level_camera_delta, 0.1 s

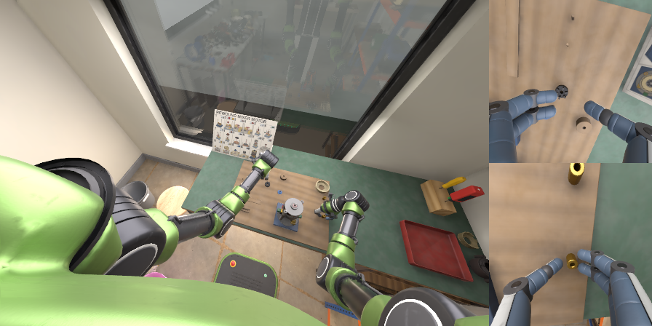R 439 911 275, 10 99 -2, 98 -10 -17, 22, tips 0 -20 145, 12 19 147, -12 18 147. L 121 838 505, 0 100 -3, 17 3 98, 35, tips 0 27 130, 12 -26 131, -12 -26 131. Base. Camera 947, 0 82 57, 100 0 0

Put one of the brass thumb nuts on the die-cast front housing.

R500500500500500500494t500504500i500495500m500495500 L500500500500500500499t500500500i500500500m500500500 B500500500
